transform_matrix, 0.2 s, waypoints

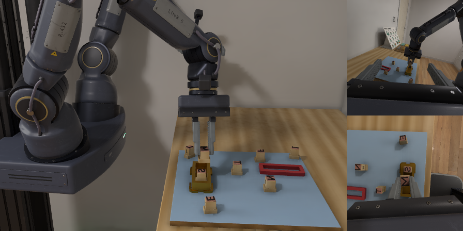R 441 -210 892, 6 -32 -94, -98 -19 0, 19. L 413 119 1058, 28 -96 -7, -96 -28 8, 110. Base. Camera 477 -951 1236, -13 93 -34, 99 14 0
right matrix: 0.183 -0.981 0.059 0.441 -0.926 -0.193 -0.325 -0.210 0.330 0.005 -0.944 0.892; gripper: 0.019
left matrix: 0.093 -0.957 0.276 0.413 -0.046 -0.281 -0.959 0.119 0.995 0.077 -0.071 1.058; gripper: 0.110
base: 0.000 0.000 0.000

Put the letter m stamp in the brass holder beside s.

right matrix: 0.067 -0.998 0.021 0.437 -0.942 -0.070 -0.330 -0.212 0.330 0.002 -0.944 0.874; gripper: 0.013
left matrix: 0.092 -0.957 0.276 0.413 -0.047 -0.281 -0.959 0.119 0.995 0.075 -0.071 1.058
